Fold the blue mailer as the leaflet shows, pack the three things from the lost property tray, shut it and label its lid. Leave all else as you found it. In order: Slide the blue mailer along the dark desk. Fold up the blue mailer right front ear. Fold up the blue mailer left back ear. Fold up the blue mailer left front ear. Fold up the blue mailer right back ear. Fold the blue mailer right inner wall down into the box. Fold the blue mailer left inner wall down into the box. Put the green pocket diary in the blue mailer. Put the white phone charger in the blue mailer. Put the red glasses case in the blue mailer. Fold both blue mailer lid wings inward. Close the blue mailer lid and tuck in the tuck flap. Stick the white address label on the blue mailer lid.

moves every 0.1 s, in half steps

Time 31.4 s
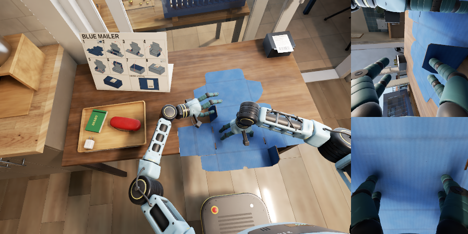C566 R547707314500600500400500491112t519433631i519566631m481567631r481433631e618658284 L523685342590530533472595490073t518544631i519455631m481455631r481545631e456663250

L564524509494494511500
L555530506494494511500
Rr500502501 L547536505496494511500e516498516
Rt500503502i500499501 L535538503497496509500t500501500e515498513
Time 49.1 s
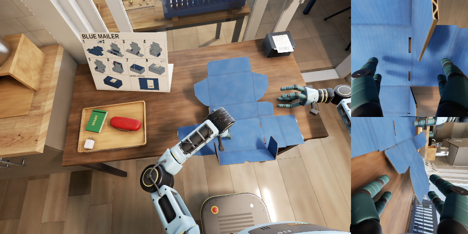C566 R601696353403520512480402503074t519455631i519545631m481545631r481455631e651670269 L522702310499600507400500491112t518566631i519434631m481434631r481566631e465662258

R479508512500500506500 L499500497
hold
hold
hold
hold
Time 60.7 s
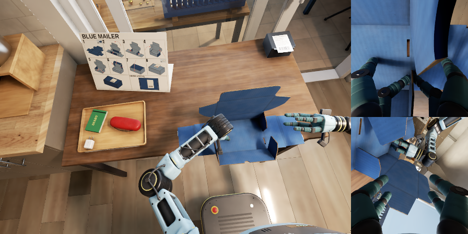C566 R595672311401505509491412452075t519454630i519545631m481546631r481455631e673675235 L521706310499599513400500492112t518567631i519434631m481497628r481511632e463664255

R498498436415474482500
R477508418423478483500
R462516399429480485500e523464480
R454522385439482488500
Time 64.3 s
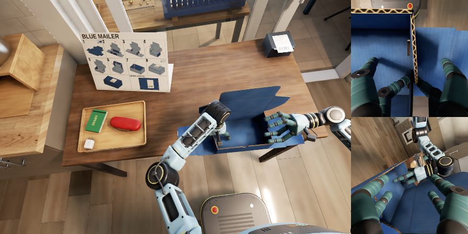C566 R573678307403516484478411541074t519455631i519545631m481546631r481457631e665676250 L521705310501599490400500492112t518566631i519434631m481496628r481510631e470662261

L498504499
Rr500484497
Rr500484497
Rr500483497 Lt500495500i500499499
Lt500488502i500508502
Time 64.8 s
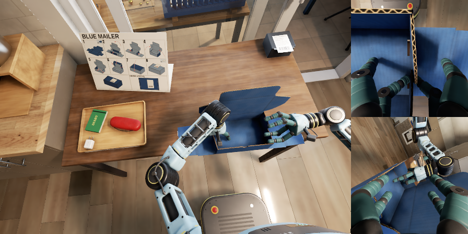C566 R573678307403516484478411541074t519455631i519545631m481546631r481456631e665676250 L521705310501599490400501492112t518565631i519434631m481496628r481510631e469662261

Lt500473505i500515504
Rr500482497 Lt500473503i500515504
Lt500473501i500515503
Lt500473497i500516502
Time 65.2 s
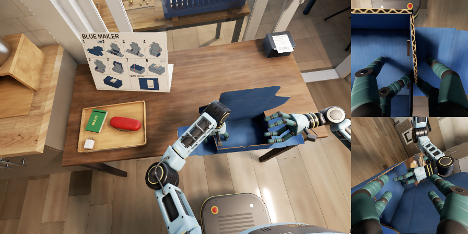C566 R573678307403516484478411541074t519455631i519545631m481546631r481456631e665676250 L521705310501599490400501492071t518536635i519448635m481496628r481510631e469662261

Rr500482496 Lt500476497i500516502
Rr500482496 Lt500479496i500516501
Li500516500
Rr500481496 Lt500488497i500515499
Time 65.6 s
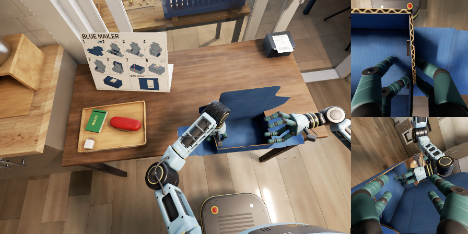C566 R573678307403517484478411540074t519455631i519545631m481546631r481455631e665676250 L521705310501599490400500492030t518512632i519466637m481496628r481510631e469662260

hold
hold
hold
Lt500499499i500504498
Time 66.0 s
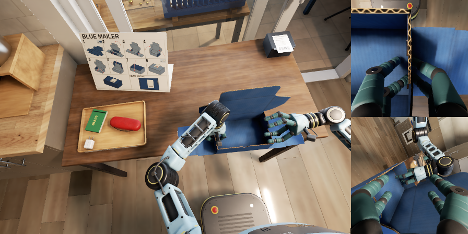C566 R573678307403517484478411540074t519455631i519545631m481546631r481455631e665676250 L521705310501599490400500492015t518508632i519476636m481496628r481510631e469662260

Rr500481496 Lt501498498i500515497
Lt501497497i500515497
Lt501495496i500514496
Lt501494496i500512496
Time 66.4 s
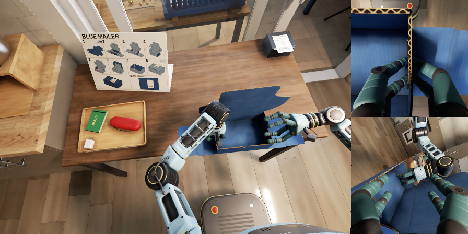C566 R573678307403517484478411540074t519455631i519545631m481546631r481455631e665676250 L521705310501599490400500492001t519508630i519491632m481496628r481510631e469662260

Rr500480496 Lt500492497i500509496
Lt499491497i500510495
Lt499490498i500512494
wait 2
Rr500480495 Lt500499499
hold
Lt500498497
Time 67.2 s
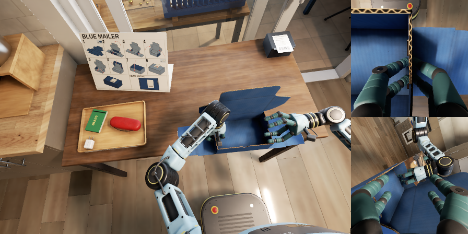C566 R573678307403517484478411540074t519455631i519545631m481546631r481455631e665676250 L521705310501599490400500492000t519509631i519494631m481496628r481510631e469662261

Lt500496497
L498504499499500502500t500494496i500510495
R500506500e504498499 L500504500497500508500t500492497e505488510
R498500499 L500506500496500518500e513476519
R496492499 L502508501493498527500e526464530
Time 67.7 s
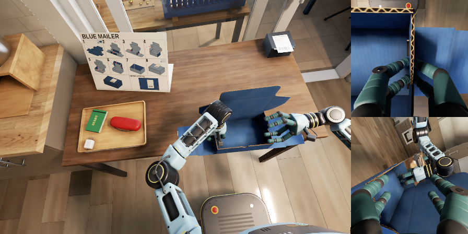C566 R573677307403517484478411540074t519455631i519545631m481546631r481453631e666675251 L521705310497599489400496492000t519508630i519494631m481496628r481510631e470661262

R499484497 L503510499493498534500e535462533
R503480497r500485497 L503512499492498535500t500497501e544462534
R508478496501502503500r500491498 L503514499494500538500t499496501e549466531
R522482492516506501500r500499500 L501514498493500534500t499493500e549466529
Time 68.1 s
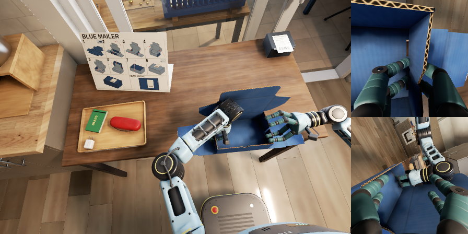C566 R573674307403516484479411540074t519455631i519545631m481546631r481437628e666674251 L522706310478596486403477492000t519510632i519495630m481497628r481510632e477654267

R539492484538512500500r500512503 L501514498494498530500t499490498i500508496m500506498r500488495e548468527
R565502471561520499500r500516504 L498514499495498521500t500487495i500507497e533476515
R581508460574524499500r500515503 L496512499t500485492m500504499r500487495e520488509
R592520451565522496500e565450374 Le510500501
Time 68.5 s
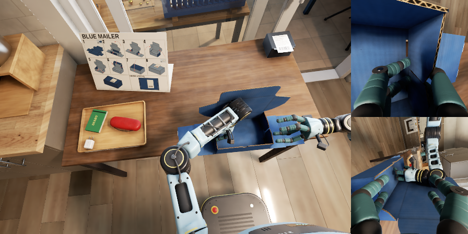C566 R583674303402518500482403514074t519455631i519545631m481546631r481450631e676669238 L522706310465592483407464492000t518509633i519495630m481497627r481511631e482649271

R594532445542514493500e543462377 Lt501497497
R597550442519510494500e519484382 Lt501496495
R600566441506508494500
R600584447497506497500 Lt501492494
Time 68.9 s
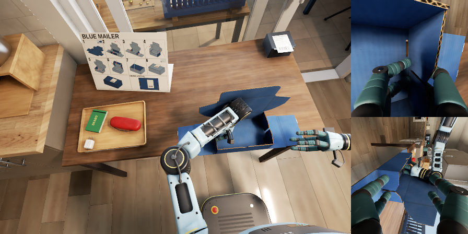C566 R599681294403521511479402498074t519455631i519545631m481546631r481454631e681665217 L522706310466592483407464492000t519511631i519497629m481497627r481511631e482649271

R595594456491504497500 Lt500487493i500505499
R570594475488502498500e488514466 Lt500483492i500504499m500504499r500490496
R537588489e493514496
R513568506e496514518
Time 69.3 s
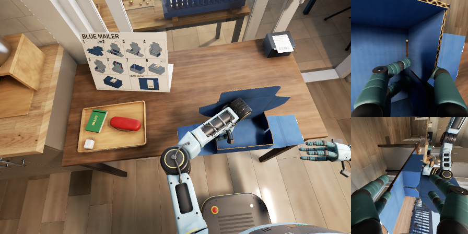C566 R612697289403522512478402502074t519455631i519545631m481546631r481454631e679668208 L522706310466592483407464492000t519510630i519496629m481497627r481511631e482649271

R501546517 Li500505499
R497524533503498499500
R496510545504498499500 Lr500491497
R497498541509496499500 Li500506498
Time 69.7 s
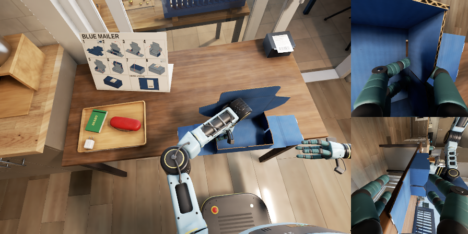C566 R613703293403522511478402501074t519455631i519545631m481546631r481454631e678671214 L522706311465592483407464492000t519509630i519495630m481497627r481511631e482649271

R498488525513496500500
R499476508517494499500
R498466499519494500500e504494499
R499468510516492501500e504494514
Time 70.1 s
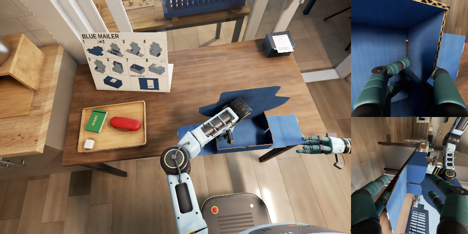C566 R613699296403521510478403492074t519455631i519545631m481546631r481454631e677672217 L522706311465592483407464492000t519509630i519495629m481497627r481511631e482649271

R497476527511490499500
R497486547503488499500
R496494562496490499500
R495496570488488498500r500502500
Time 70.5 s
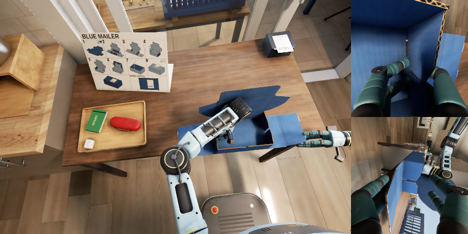C566 R612696302402521504479403488074t519455631i519545631m481546631r481453631e677672226 L522706311465592483407464492000t519509630i519495629m481497627r481511631e482649271

R494498576484488497500
R494498576480486496500
R494496570482486496500r500503500
R494496549486490497500
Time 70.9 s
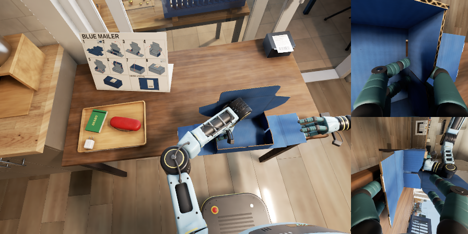C566 R612696315403522494479402496074t519454631i519545631m481546631r481454631e670676242 L522706311465592483407464492000t519509630i519495629m481497627r481511631e482649271

hold
R497498509
hold
hold
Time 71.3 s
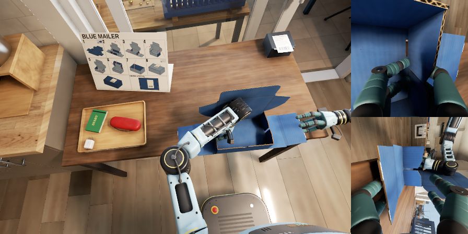C566 R611696318403522491478402499074t519454631i519545631m481546631r481455631e667676247 L522706311466592483407464492000t519509630i519495629m481497627r481511631e482649271

hold
Rt500500499
hold
R497500501
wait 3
R498492499501500503500t500505494i500493490m500494492r500501500
R497482497500500506500t500507491i500489486
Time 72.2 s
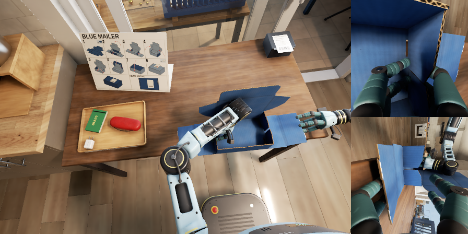C566 R611696318403522491478402499073t519455629i519544630m481545630r481455631e667676247 L522706311466592483407464492000t519509630i519495629m481497627r481511631e482649271

R496470494499500510500t500504497i500495491m500494491
R494458494499502515500t500499504i500496492m500494492
R485442495499502521500t500504502i500497500m500494499r500507500e504500493
R474430496497500527500t500516495i500484498m500483499r500524498e499504497
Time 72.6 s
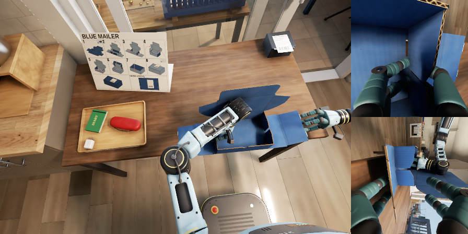C566 R611689318401514492486401499063t519457628i519536619m481536620r481455631e668676246 L522706311466592483407464492000t519509630i519495629m481497627r481511631e482649271

R459422497497500533500t500525490i500474494m500473496r500539493e492510499
R449422496497500535500t500518492i500479494m500478495r500532493
R439430494497500533500t500505496i500493496m500492497r500514496
R432438494498500531500t500487498i500518501m500518499r500480492
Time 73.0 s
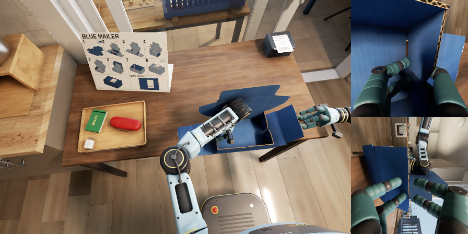C566 R603676317400495492504400501019t519479619i519514615m481514618r481487626e666678245 L522706311465592484407464491000t519509630i519495629m481497627r481511631e482649271

R441456495498500525500m500521499r500479488
R461476497m500517499r500477485
Rr500484487
R494498498r500490494
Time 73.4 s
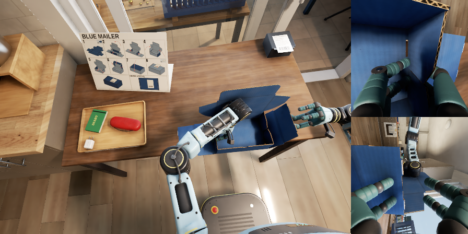C566 R595670316401485492515401501051t519466617i519533617m481534617r481470614e663681246 L522706311465592484407464491000t519509630i519495629m481497627r481511631e482649271

Rr500494502
Rr500493505
Rr500494504 L498500499500500500500
Rr500497502
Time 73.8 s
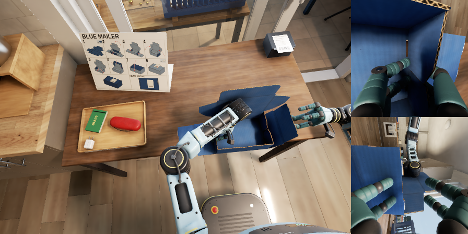C566 R595670316402485492515401501052t519466617i519534617m481534617r481467616e663682245 L522706311466593484407464491000t519509630i519495630m481497627r481511631e482649271

hold
Li500506498
Rt500500499
hold
